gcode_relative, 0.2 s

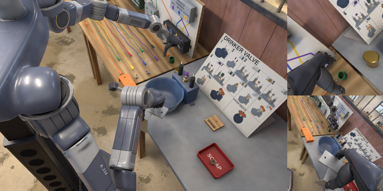R 364 -65 233, 0 0 -100, 71 71 0, 83, tips 16 -2 125, 24 96 126, 6 96 126, -10 43 56, -22 42 51. L 637 399 69, 0 0 -100, -100 -2 0, 89, tips 15 4 124, 24 -100 126, 6 -100 126, -10 -40 66, -21 -39 60. Base. Camera 215 -581 978, 15 61 -78, 97 -25 -1

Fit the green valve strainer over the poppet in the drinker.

T1 G91 G1 X0.0 Y0.0 Z0.0 A0.0 B0.0 C0.0 S68.1
T2 G91 G1 X-0.6 Y-0.3 Z-8.1 A0.0 B0.0 C0.0 S69.0
T2 M100 (thumb) 0.1 -1.3 -0.3
T2 M100 (index) -0.1 5.0 0.3
T2 M100 (middle) 0.0 5.0 0.0
